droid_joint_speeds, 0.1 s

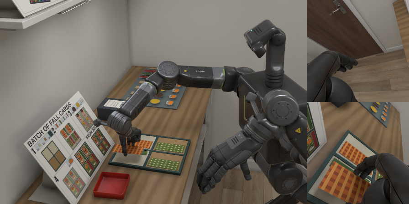R joints 104 10 -118 60 99 -107 160, 551 -174 869, 0 -1 -100, -43 -90 1, 54, tips 15 12 124, 24 80 126, 6 81 125, -10 42 56, -22 41 51. L joints 120 84 -63 110 94 -104 26, 360 422 1167, 0 0 -100, -100 0 0, 96, tips 15 12 123, 21 -106 124, 4 -106 125, -13 -107 122, -28 -104 102. Torso joints 235. Base. Camera 623 1034 1725, -13 -87 -47, -99 17 -3

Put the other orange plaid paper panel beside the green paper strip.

[-0.24, -0.05, -0.02, -0.20, -0.03, 0.08, 0.09, 0.60, 0.000, 0.000, 0.000, 0.000, 0.000, 0.000, 0.000, 0.000, 0.000, 0.000, 0.000, 0.000, 0.000, 0.000, 0.000, 0.00, -0.01, 0.00, 0.00, 0.00, 0.00, 0.00, 0.00, 0.000, 0.000, 0.000, 0.000, 0.000, 0.000, 0.000, 0.000, 0.000, 0.000, 0.000, 0.000, 0.000, 0.000, 0.000, 0.000, 0.000, 0.000, 0.00]
